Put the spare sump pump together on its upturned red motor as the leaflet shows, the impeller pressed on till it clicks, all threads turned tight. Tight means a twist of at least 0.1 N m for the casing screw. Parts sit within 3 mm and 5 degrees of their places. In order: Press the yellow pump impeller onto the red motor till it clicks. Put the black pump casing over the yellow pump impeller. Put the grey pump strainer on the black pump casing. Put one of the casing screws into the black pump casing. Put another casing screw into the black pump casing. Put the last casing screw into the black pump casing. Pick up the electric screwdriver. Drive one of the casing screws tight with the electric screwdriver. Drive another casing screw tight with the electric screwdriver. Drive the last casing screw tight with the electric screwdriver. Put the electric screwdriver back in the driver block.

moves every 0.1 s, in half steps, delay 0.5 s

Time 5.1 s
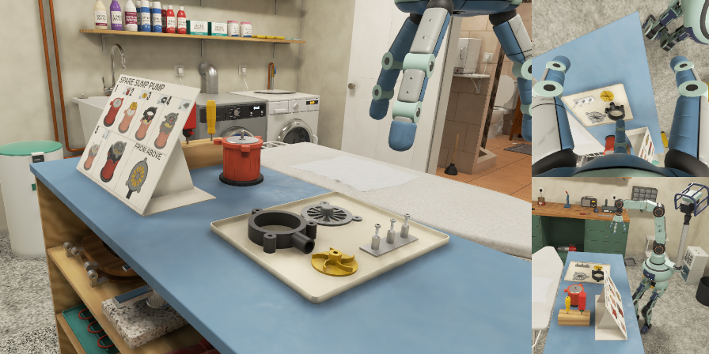C518 R540510337500600500401500514142t500418647i571541647m429541647e464449294

hold
R500494500
R500482500e500482500
R500468500e500464498
R500454502e500454498
R500446502e502454500
R500448502502500500500e501454498
R500458502e500454498
R500462500e501454498
R500460500e501452498
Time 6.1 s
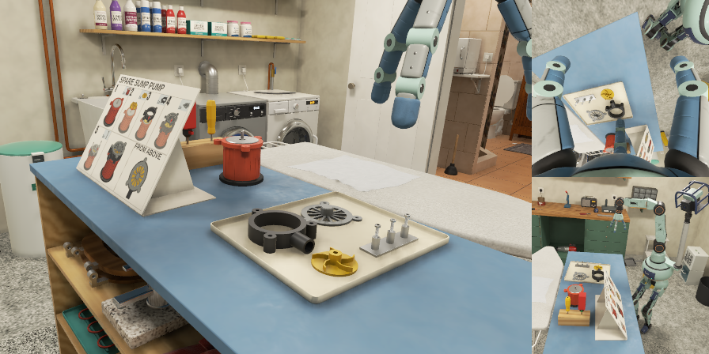C518 R540503337500600500401500514142t500418647i571541647m429541647e464442294

R500462500e501452498
R500472500498500500500e503452497
R500488500e504464499
R500498500
hold
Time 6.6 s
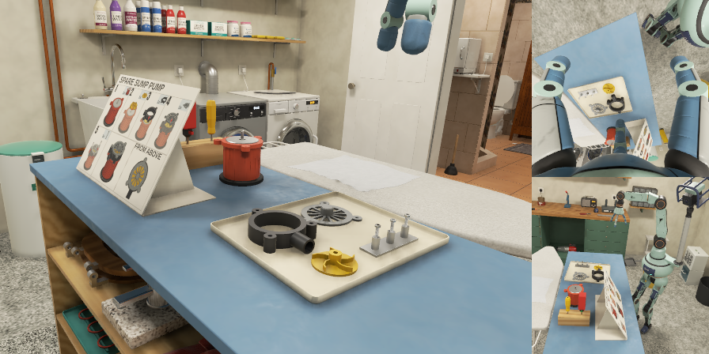C518 R540489337500600501401500514142t500418647i571541647m429541647e464430294

hold
R499496496
Rt500501500i499500500m501500500
R501510512t500512500i490494500m510494500
R500524523
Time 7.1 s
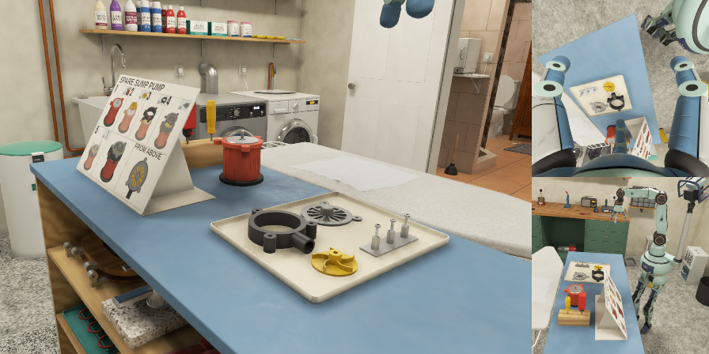C518 R540488337500600500401500514142t500418647i571541647m429541647e465422293

R497538536500502500500t500511500i491495500m509495500
R496552549500504500500t500507499i491495499m509495499
R495566563500504500500t500506500i491495500m509495500
R496578573500506500500t500505500i491495500m509495500
R493588580502506500500t500506500i490494500m510494500
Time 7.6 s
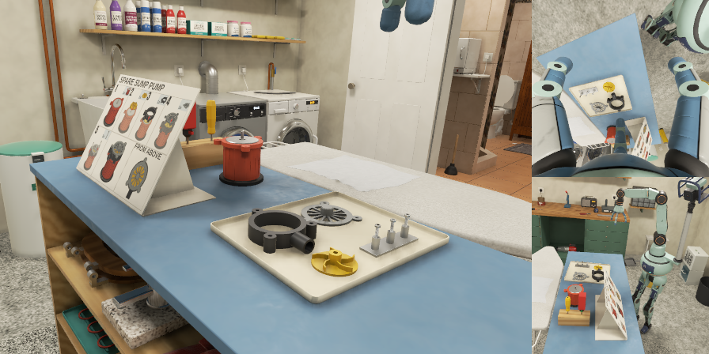C518 R540491340500600500401500515126t500429647i562535647m438535647e465423294

R494592584502506500500t500507500i490494500m510494500
R492594584502508500500t500508500i490494500m510494500
R494594584502508500500t500508500i490494500m510494500
R494594584502508500500t500508500i490494500m510494500
R494594584502508500500t500508500i490494500m510494500
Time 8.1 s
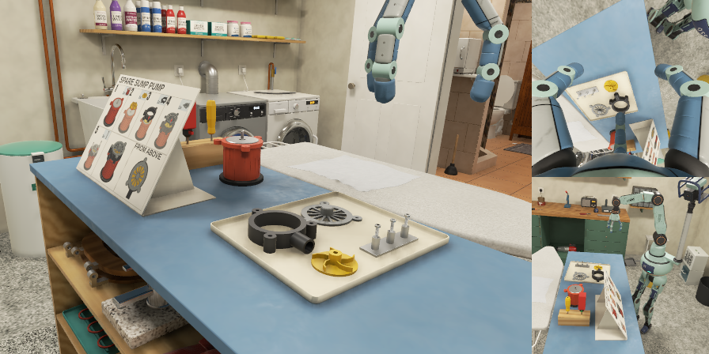C518 R539509356500600499402500519104t500437647i551529647m449529647e473426303

R494594582502508500500t500508500i489494500m511494500
R493598580502508500500t500511500i489494500m511494500
R494598576504506499500t500512500i489494500m511494500
R496592567504506499500t500512500i495497500m505497500
R497582552t500512500i495497500m505497500
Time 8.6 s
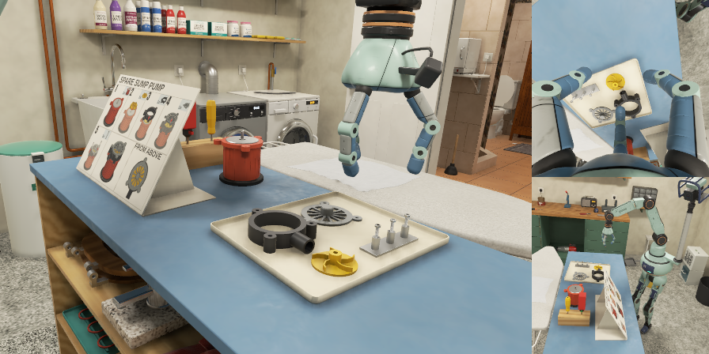C518 R537538381499600499404500527070t500450647i535520647m465520647e484436321

R498574540501504498500t500513500
R500560525t500505498i492495497m508495497
R501544512t500515494i478487489m522487489
R501526504t500505498i494496497m506496497
R500512500t500512496i489494494m511494494
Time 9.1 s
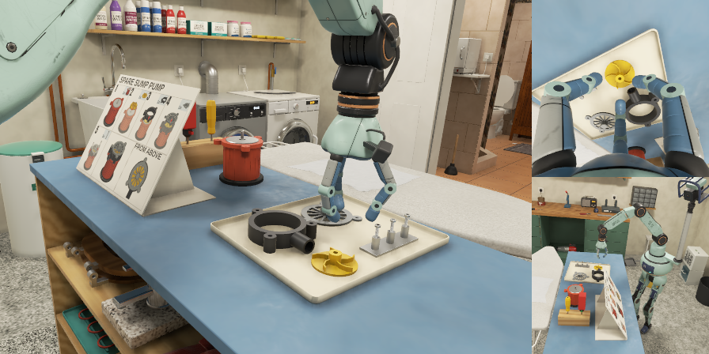C518 R535562399499600499405500532042t500468647i523514647m477514647e491452339

Rt500496502i508505504m492505504
Rt500495503i511507505m489507505
Ri512507506m488507506
hold
hold
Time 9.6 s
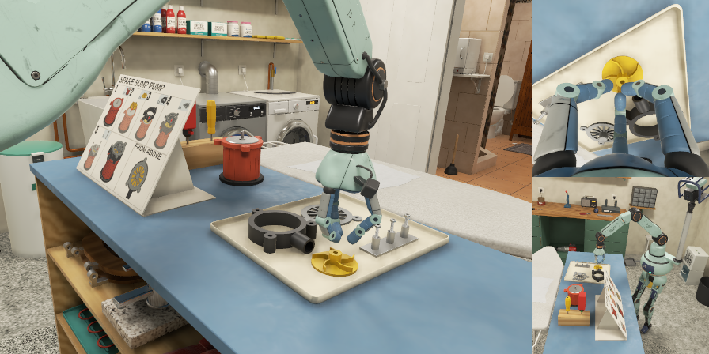C518 R535571402500600500406500533013t500480643i510506641m490506641e494458344

R498510500
R497522503
R495528503
R496526501
R498520500
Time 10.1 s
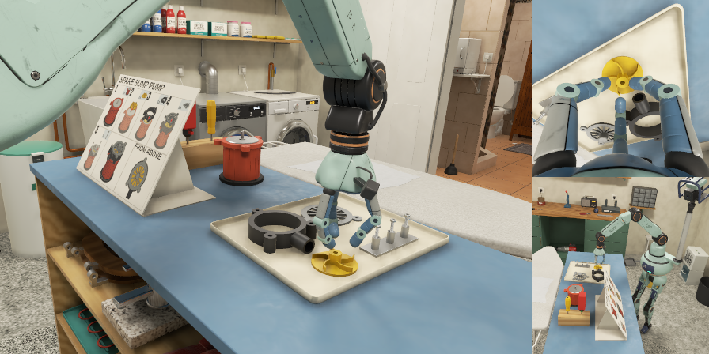C518 R535571402500600500406500533033t500475646i521512647m479512647e494458343

R500516500
hold
hold
hold
R500502502t500510500i492495501m504497500
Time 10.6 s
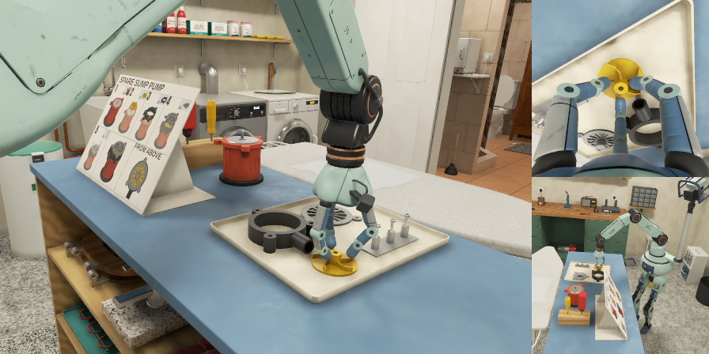C518 R534577402500600500406500533033t500475646i521512647m479512647e494462346

R500500502
Rt500505500i496498500m505497500
Rt500499500i496497500m505497500
Rt500503498i496498498m504498498
Rt500508497i492495496m508495496
Rt500512495i488493493m511493493
Rt500507497i494496496m506495496
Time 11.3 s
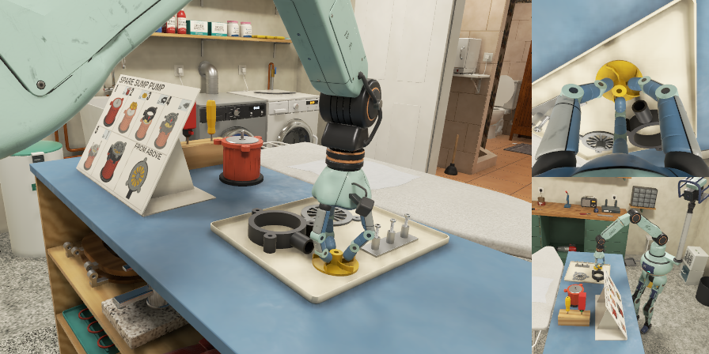C518 R534578402500600500406500533022t500482647i515509647m482510647e494462346

hold
Rm506494497
R500496500i495497498
R500478500
R498458500500498502500
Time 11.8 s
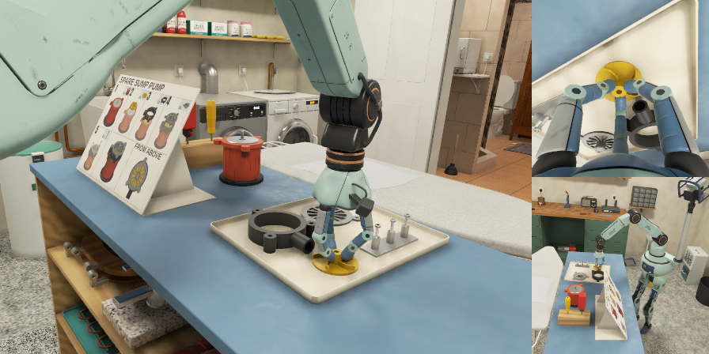C518 R534578402500600500406500533016t500484646i512507645m485510646e494462346

R495436503502496501500
R489420507502492500500
R475404517504488499500
R461398526504486501500
R446398538506486500500i494496496m506493496
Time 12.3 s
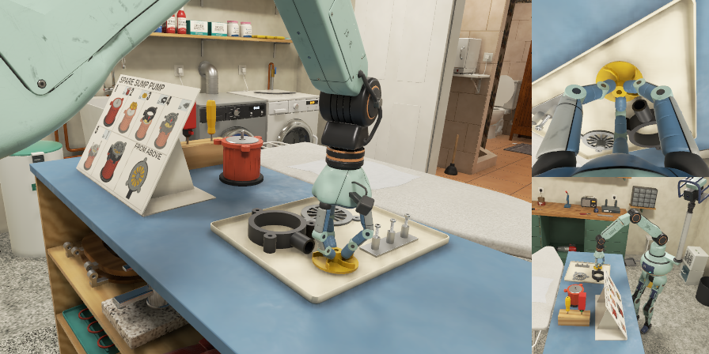C518 R534575402500600500405500533017t500484646i512507645m484510646e494459344

R434404548506484499500t500507497i493496496m507492495
R426412551506482499500t500508497i492495496m508492495
R421420555508480500500m509492495
R416424560508480500500t500509496
R413430563508480498500
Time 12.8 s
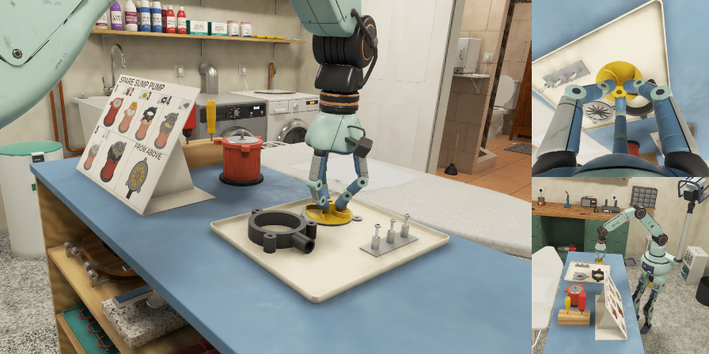C518 R526548408500600505402499522017t500484646i512507645m484510646e485448338

R409434566508480498500
R407436567508480498500
R409440564508480498500
R409440564508482498500
R411444564508484498500
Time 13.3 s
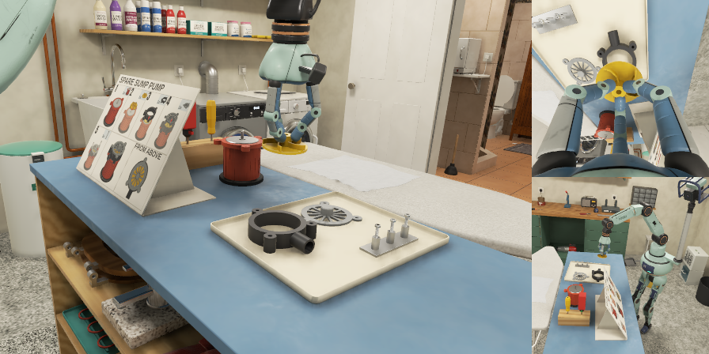C518 R504526424501599512400501504016t500483646i511506645m484509646e473444338

R415448563508484498500
R423454554505486497500
R434460548503490497500
R448470538504494499500
R462480528502496501500
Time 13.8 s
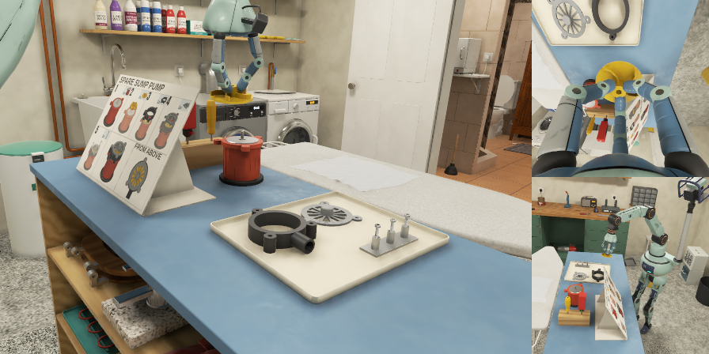C518 R481510441501598518401503487016t500484646i511506645m484509646e464448345

R481488515m508491495
hold
hold
hold
hold
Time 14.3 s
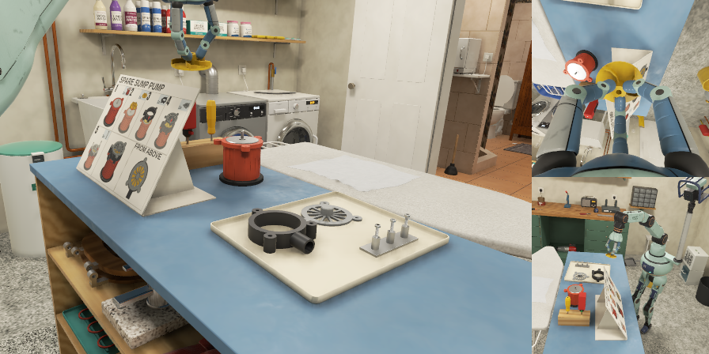C518 R463499454502598522403507478016t500484646i511506645m484509646e457463358

hold
B501501499
B502504497
B503507495
B504509493
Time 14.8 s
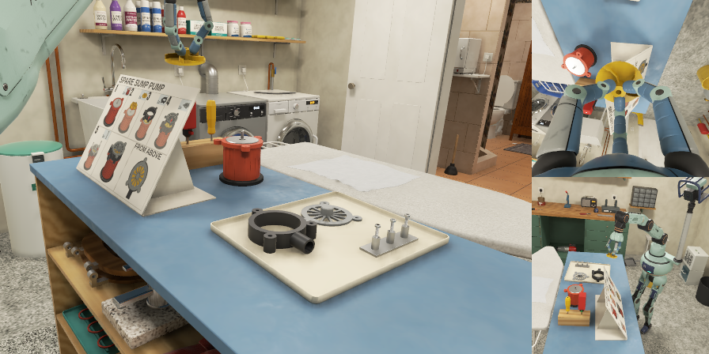C518 R462498455501598522403506477016t500483646i511506645m484508646e457465359

B505512491
B507515489
B508517487
B509519485
B510521483
B512524481
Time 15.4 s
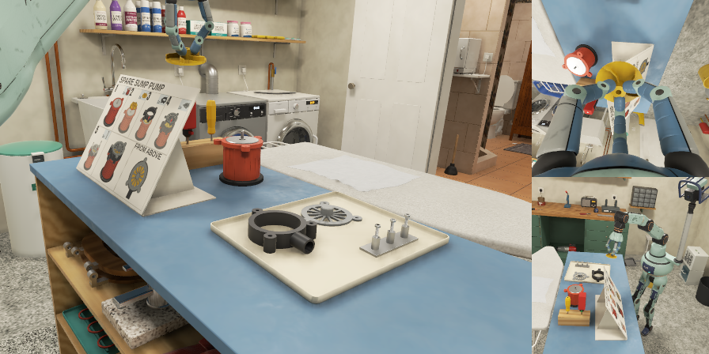C518 R462498457501598522402506479016t500483646i511506645m484508646e455465362

Rt500510496i494495496 B513526479
B513528478
B514530477
B515531475
B516532474
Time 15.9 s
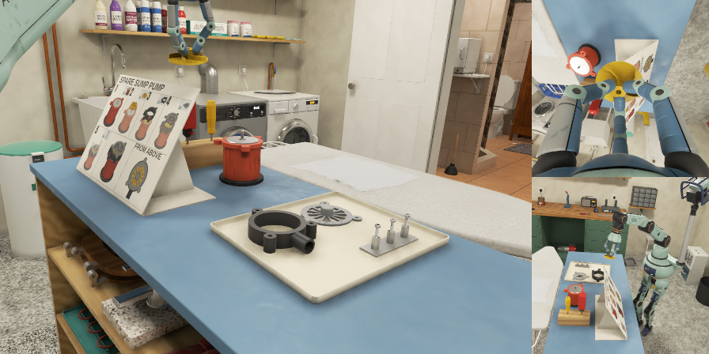C518 R462498463503598522401506485016t500483646i511506645m484508646e450465368

B516534474
B517535473
B518536471
B518538470
B518538470
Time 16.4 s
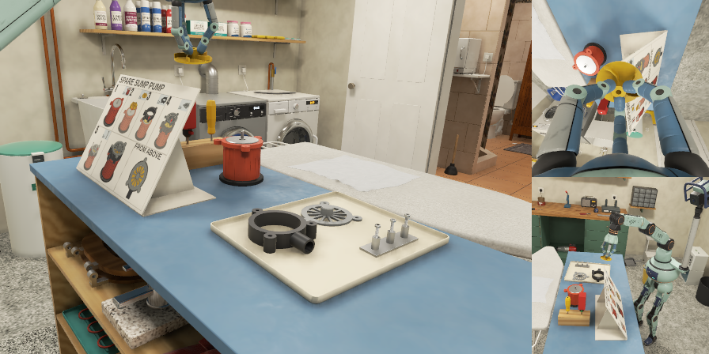C518 R464498473505598521400506495016t500483646i511506645m484508646e443465379

B519538470
B519539469
B519539469
B519538470
B519539470
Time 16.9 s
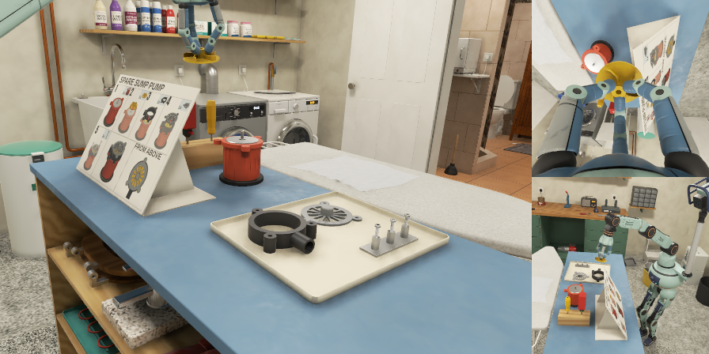C518 R466498482507598521400506504016t500483646i511506645m484508646e435465393

B519538470
B519538470
B518537471
B517536472
B517535473
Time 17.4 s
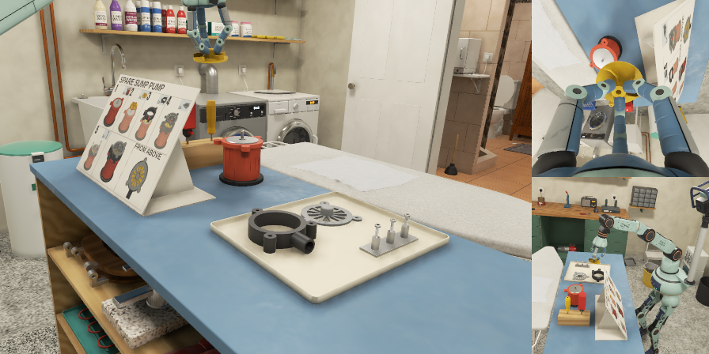C518 R470498494509598520401506516016t500483646i511506645m484508646e429465408

B516534473
B515532474
B515531475
B514528478
Rt500511495i495495497m508492496 B513527479
